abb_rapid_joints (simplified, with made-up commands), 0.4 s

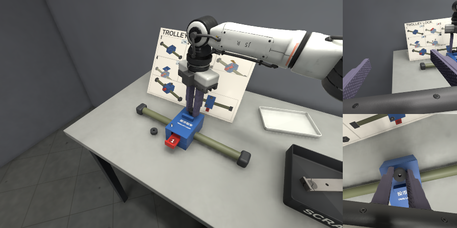R joints 98 17 -96 66 -82 90 107, 564 -100 883, 0 0 -100, -86 -52 0, 26. L joints -14 42 56 114 114 -70 139, 426 414 1057, 81 -58 -7, -58 -81 3, 128. Torso joints 278. Base. Camera 153 -4 1252, 73 -3 -68, -5 -100 0
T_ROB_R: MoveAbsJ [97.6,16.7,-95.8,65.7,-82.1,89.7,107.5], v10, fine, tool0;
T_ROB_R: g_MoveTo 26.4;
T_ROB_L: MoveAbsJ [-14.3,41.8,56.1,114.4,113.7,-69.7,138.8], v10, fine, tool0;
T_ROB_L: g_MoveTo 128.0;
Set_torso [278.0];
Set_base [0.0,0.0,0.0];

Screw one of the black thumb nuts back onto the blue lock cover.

T_ROB_R: MoveAbsJ [97.7,16.7,-96.0,65.9,-82.0,89.6,112.0], v10, fine, tool0;
T_ROB_R: g_MoveTo 36.4;
Set_base [0.0,0.1,0.0];
